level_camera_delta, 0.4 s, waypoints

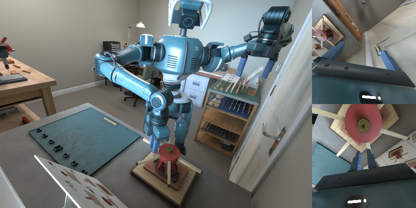R 34 410 423, -3 100 -2, 40 0 -92, 18. L 418 128 595, 0 100 0, 99 0 11, 110. Base. Camera 575, 5 46 89, 99 -10 0

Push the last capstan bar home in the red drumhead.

R380511610501542498503 L499500500
